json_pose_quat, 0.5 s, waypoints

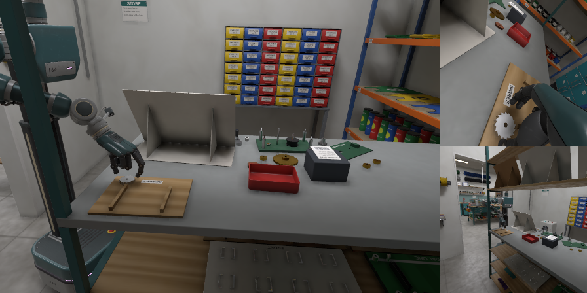R 607 -185 46, 1 0 -100, 97 25 1, 63, tips 15 8 125, 24 86 126, 7 86 125, -10 40 66, -22 39 59. Base. Camera 1175 -743 455, -37 84 -39, 91 41 2
{"arm": {"position": [0.607, -0.185, 0.046], "rotation": [0.002, 0.612, 0.791, 0.005], "gripper": 0.063, "thumb": [0.015, 0.008, 0.125], "index": [0.024, 0.086, 0.126], "middle": [0.007, 0.086, 0.125], "ring": [-0.010, 0.040, 0.066], "little": [-0.022, 0.039, 0.059]}, "base": [0.000, 0.000, 0.000]}

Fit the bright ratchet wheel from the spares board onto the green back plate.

{"arm": {"position": [0.607, -0.189, 0.022], "rotation": [0.002, 0.659, 0.752, 0.002], "ring": [-0.010, 0.040, 0.065]}}
